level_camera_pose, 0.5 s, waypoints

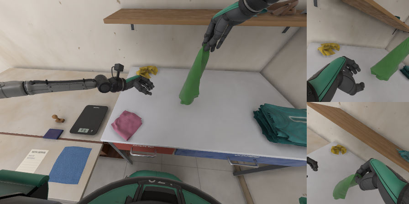R 193 158 391, -17 98 1, 0 -1 100, 0, tips 15 48 121, 19 57 126, 3 54 123, -12 51 122, -27 53 109. L -18 360 390, 81 57 -15, -18 -1 -98, 34, tips 15 -22 125, 21 -71 125, 4 -72 125, -13 -72 121, -28 -74 109. Base. Head 6 46. Camera 1354, -1 76 65, 100 1 0
R548540348483598501500499600000t500500500i500500500m500500500r500500500l500500500 L496590347581557485482499402034t500500500i500500500m500500500r500500500l500500500 B500500500 E500500

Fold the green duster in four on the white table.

Rt504519489i501483493m501495498
